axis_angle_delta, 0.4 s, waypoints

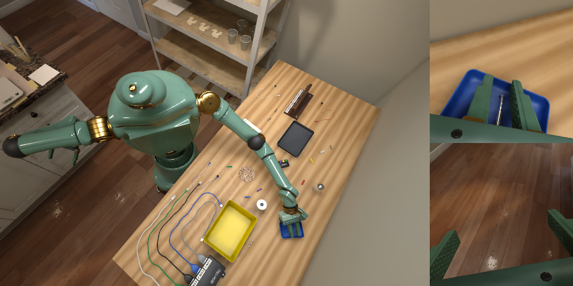R 34 -565 52, 67 -54 -51, -50 -83 23, 110. L 748 468 24, 82 -4 -57, -6 -100 -1, 22. Base. Camera 671 83 1108, -41 14 -90, 31 95 1

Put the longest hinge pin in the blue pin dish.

right position: 0.0 0.0 0.0
left position: -1.8 0.1 5.1; rotation: -0.10 0.02 0.99 0.2; gripper: 4.4
base: 0.0 0.0 0.0
